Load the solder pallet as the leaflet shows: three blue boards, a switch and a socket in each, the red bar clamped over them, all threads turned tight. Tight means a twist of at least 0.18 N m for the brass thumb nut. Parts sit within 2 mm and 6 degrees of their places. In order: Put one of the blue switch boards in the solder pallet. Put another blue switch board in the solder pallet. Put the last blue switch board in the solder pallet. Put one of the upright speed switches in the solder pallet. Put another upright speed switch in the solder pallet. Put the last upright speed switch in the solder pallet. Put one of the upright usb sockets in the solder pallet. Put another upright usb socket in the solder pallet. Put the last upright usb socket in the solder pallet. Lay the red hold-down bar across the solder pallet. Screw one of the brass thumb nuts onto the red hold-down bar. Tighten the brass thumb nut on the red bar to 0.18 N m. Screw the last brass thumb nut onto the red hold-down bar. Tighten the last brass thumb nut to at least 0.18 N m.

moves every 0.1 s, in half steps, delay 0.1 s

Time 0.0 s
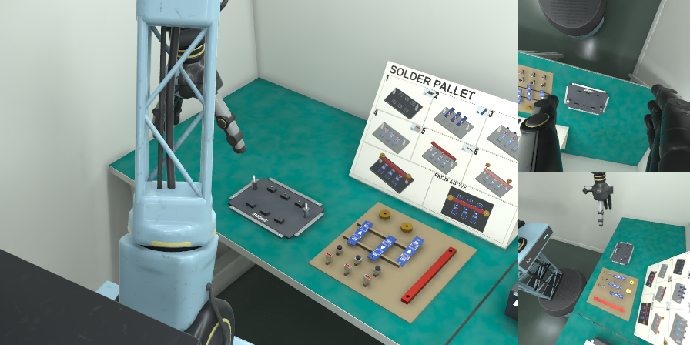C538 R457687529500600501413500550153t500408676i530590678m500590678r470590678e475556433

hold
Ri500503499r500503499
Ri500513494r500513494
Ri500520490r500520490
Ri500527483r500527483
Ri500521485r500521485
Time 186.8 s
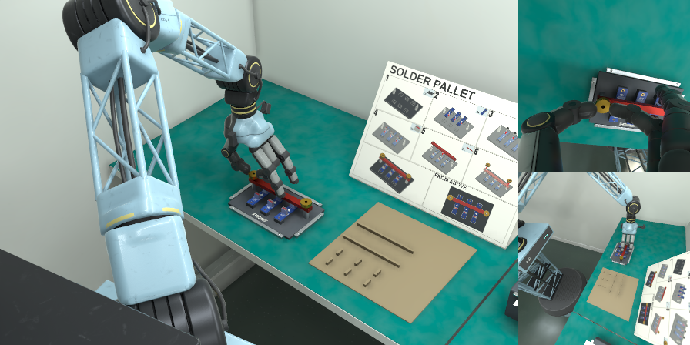C538 R480744567505600496578494438018t500477658i530596676m500519660r470595676e436605486

R498502500500602498500
R498502500500602498500
R498502500500602500500
R500502498500600500500e473530508
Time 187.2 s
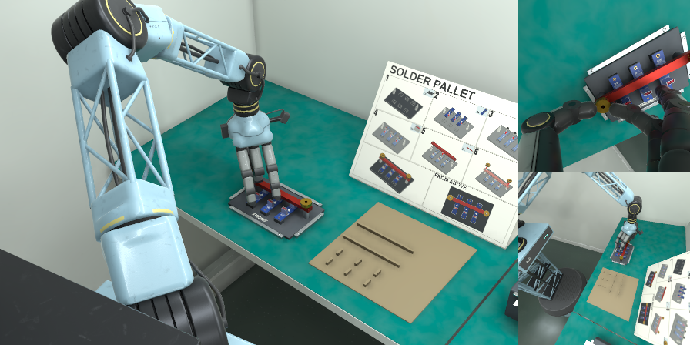C538 R479744566501600494509494401018t500477658i530596676m500519660r470595676e428612488

R500502498500600500500
R500502498500600500500e469532506
R500502500500574500500
R500502500498536500500e482520503
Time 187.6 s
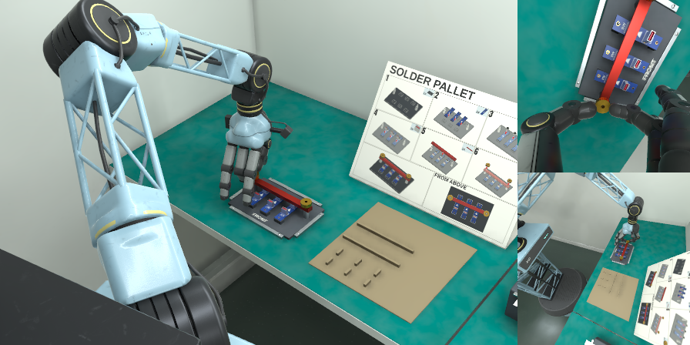C538 R479744566496600495451494413018t500477658i530596676m500518660r470595676e424616489

hold
hold
R500502498500496500500i500499500
R500502498500494500500t500502499m500497498
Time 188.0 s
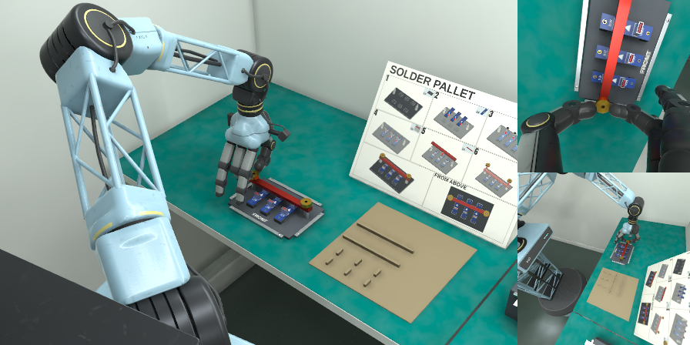C538 R479744566496600494445493417018t500477658i530595676m500518660r470595676e422618490

R500502498500490500500t500499500i500501500m500500501
R500502498500482500500i500501500m500501500
R500502498498462500500t500499500
R500502500498440502500t500498500m500502500
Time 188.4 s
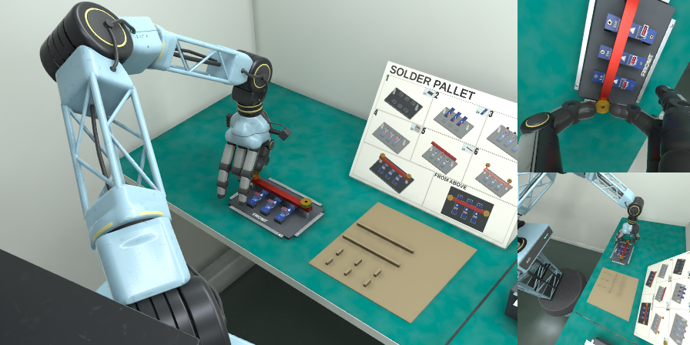C538 R479744566497600494452494413020t500476657i530596676m500519660r470595676e422618489

R500500500498420502500m500502500
R502500500498406502500
R500498500498398500500i500505497m500502500r500505497e514482495
R500498502498394500500
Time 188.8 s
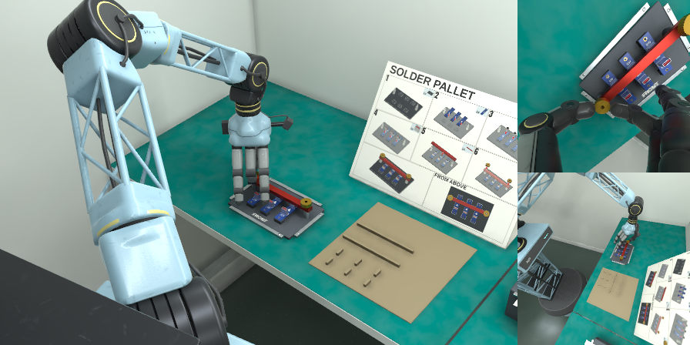C538 R479744566500600492507492401023t500474657i530596676m500521660r470595676e426615489

R500498500498394500500t500501500i500512493r500512493
R502498500498394498500i500515491r500515491
R500500498498394498500i500515490r500515491
R498500498498392498500i500513491r500513492
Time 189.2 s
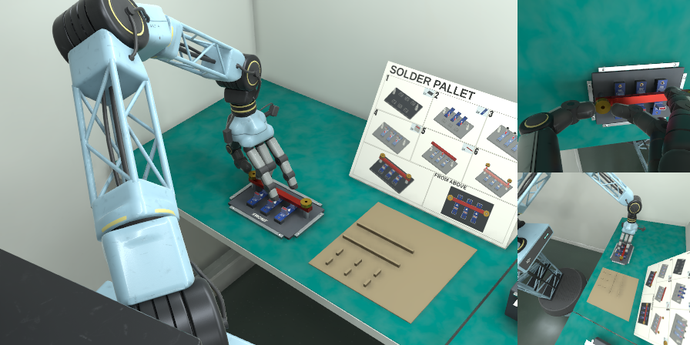C538 R480744567507600493573490432024t500475657i530610668m500522660r470609668e430610488

R500498500498394498500i500510493r500510492
R500498500500396498500i500507495r500508493
R500498498500398498500i500505496e537464485
R502498498500398500500r500503497
